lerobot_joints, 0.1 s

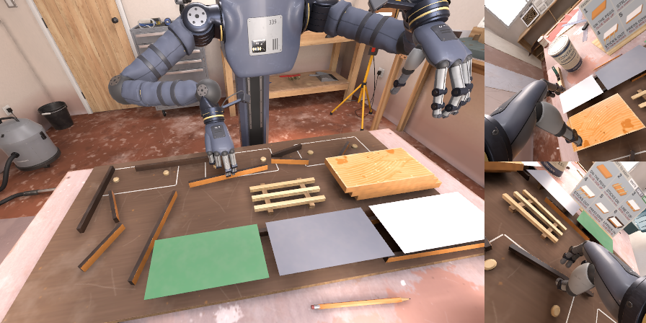R joints 36 59 -56 129 29 -75 61, 456 -213 55, 0 0 -100, 100 6 0, 31, tips 15 24 124, 24 70 125, 6 70 125, -10 40 66, -21 39 60. L joints 72 36 -50 100 50 -97 46, 606 184 271, 0 0 -100, -100 0 0, 96, tips 15 12 123, 21 -106 124, 4 -106 125, -13 -107 122, -28 -104 102. Torso joints 636. Base. Camera 965 -248 482, -77 12 -63, 20 98 -6
{"right_j1.pos": 35.9, "right_j2.pos": 58.6, "right_j3.pos": -55.9, "right_j4.pos": 129.2, "right_j5.pos": 29.5, "right_j6.pos": -75.0, "right_j7.pos": 60.7, "right_grip.pos": 32, "right_thumb_x.pos": 14.7, "right_thumb_y.pos": 23.9, "right_thumb_z.pos": 124.2, "right_index_x.pos": 23.6, "right_index_y.pos": 70.0, "right_index_z.pos": 125.2, "right_middle_x.pos": 5.9, "right_middle_y.pos": 70.1, "right_middle_z.pos": 125.1, "right_ring_x.pos": -10.0, "right_ring_y.pos": 40.0, "right_ring_z.pos": 66.2, "right_little_x.pos": -20.9, "right_little_y.pos": 39.0, "right_little_z.pos": 59.7, "left_j1.pos": 72.3, "left_j2.pos": 36.5, "left_j3.pos": -49.5, "left_j4.pos": 100.4, "left_j5.pos": 49.5, "left_j6.pos": -97.2, "left_j7.pos": 45.6, "left_grip.pos": 100, "left_thumb_x.pos": 15.1, "left_thumb_y.pos": 12.0, "left_thumb_z.pos": 123.1, "left_index_x.pos": 21.1, "left_index_y.pos": -105.7, "left_index_z.pos": 124.2, "left_middle_x.pos": 4.0, "left_middle_y.pos": -106.2, "left_middle_z.pos": 125.3, "left_ring_x.pos": -12.5, "left_ring_y.pos": -106.9, "left_ring_z.pos": 121.5, "left_little_x.pos": -28.1, "left_little_y.pos": -104.4, "left_little_z.pos": 102.2, "t1.pos": 635.8, "forward.pos": 0.0, "left.pos": 0.0, "turn_left.pos": 0.0}

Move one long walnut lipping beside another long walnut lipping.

{"right_j1.pos": 35.2, "right_j2.pos": 58.4, "right_j3.pos": -56.2, "right_j4.pos": 128.6, "right_j5.pos": 28.7, "right_j6.pos": -74.2, "right_j7.pos": 60.7, "right_grip.pos": 26, "right_thumb_x.pos": 14.7, "right_thumb_y.pos": 28.9, "right_thumb_z.pos": 124.2, "right_index_x.pos": 23.6, "right_index_y.pos": 65.0, "right_index_z.pos": 125.2, "right_middle_x.pos": 5.9, "right_middle_y.pos": 65.0, "right_middle_z.pos": 125.1, "right_ring_x.pos": -10.1, "right_ring_y.pos": 40.1, "right_ring_z.pos": 66.6, "right_little_x.pos": -20.5, "right_little_y.pos": 39.0, "right_little_z.pos": 59.7, "left_j1.pos": 72.3, "left_j2.pos": 36.5, "left_j3.pos": -49.5, "left_j4.pos": 100.3, "left_j5.pos": 49.5, "left_j6.pos": -97.2, "left_j7.pos": 45.6, "left_grip.pos": 100, "left_thumb_x.pos": 15.1, "left_thumb_y.pos": 12.0, "left_thumb_z.pos": 123.1, "left_index_x.pos": 21.1, "left_index_y.pos": -105.7, "left_index_z.pos": 124.2, "left_middle_x.pos": 4.0, "left_middle_y.pos": -106.2, "left_middle_z.pos": 125.3, "left_ring_x.pos": -12.5, "left_ring_y.pos": -106.9, "left_ring_z.pos": 121.5, "left_little_x.pos": -28.1, "left_little_y.pos": -104.4, "left_little_z.pos": 102.2, "t1.pos": 635.8, "forward.pos": 0.0, "left.pos": 0.0, "turn_left.pos": 0.0}
